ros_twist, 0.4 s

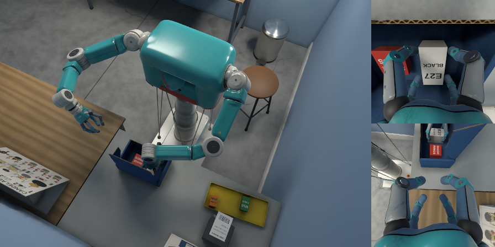R 473 -260 202, 2 64 -76, 77 -50 -40, 44, tips 0 -29 123, 28 0 123, 0 29 123, -29 0 123. L 483 44 39, -1 0 -100, -74 67 0, 77, tips 0 45 123, 45 0 123, 0 -45 123, -45 0 123. Base. Camera 806 362 1435, -40 -18 -90, -45 89 2

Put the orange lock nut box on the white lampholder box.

right_twist: {linear: {x: 0.000, y: 0.000, z: 0.000}, angular: {x: 0.00, y: 0.00, z: 0.00}}
right_gripper: {position: 0.044}
right_thumb: {thumb_x: 0.000, thumb_y: 0.000, thumb_z: 0.000}
right_index: {index_x: 0.000, index_y: 0.000, index_z: 0.000}
right_middle: {middle_x: 0.000, middle_y: 0.000, middle_z: 0.000}
right_ring: {ring_x: 0.000, ring_y: 0.000, ring_z: 0.000}
left_twist: {linear: {x: -0.074, y: 0.021, z: 0.178}, angular: {x: 0.00, y: 0.00, z: 0.01}}
left_gripper: {position: 0.067}
left_thumb: {thumb_x: 0.000, thumb_y: -0.013, thumb_z: 0.000}
left_index: {index_x: -0.013, index_y: 0.000, index_z: 0.000}
left_middle: {middle_x: 0.000, middle_y: 0.014, middle_z: 0.000}
left_ring: {ring_x: 0.013, ring_y: 0.000, ring_z: 0.000}
cmd_vel: {linear: {x: 0.000, y: 0.000}, angular: {z: 0.000}}
